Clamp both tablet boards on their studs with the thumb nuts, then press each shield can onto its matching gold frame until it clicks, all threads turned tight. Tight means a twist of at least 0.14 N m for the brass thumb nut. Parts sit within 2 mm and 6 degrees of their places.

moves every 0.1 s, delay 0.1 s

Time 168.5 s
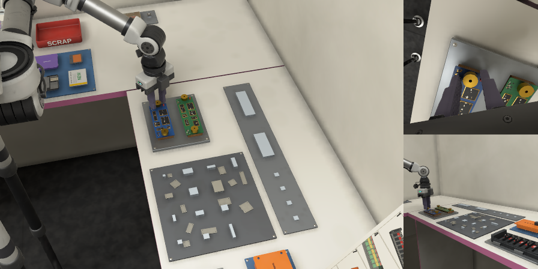C547 R461749513500600500569500572030e380649524

hold
R500500500500500500471
hold
hold
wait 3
R500500500500506500500
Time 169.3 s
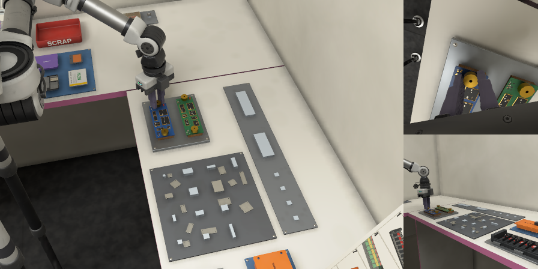C547 R461749513500600500569500572021e380649524

R500500500500517500500
R500500500500532500500
R500500500500546500500
R500500500500554500500
R500500500500557500500
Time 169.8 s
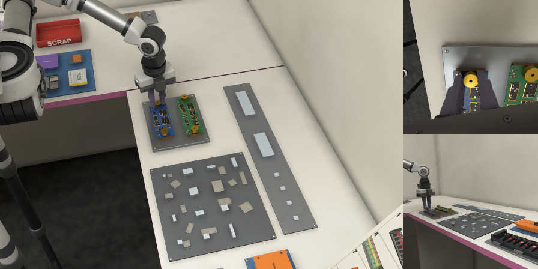C547 R461749513500600500593500537021e380650525

R500500500500558500500
R500500500500558500500
R500500500500558500500
R500500500500558500500
R500500500499558500500e497507501
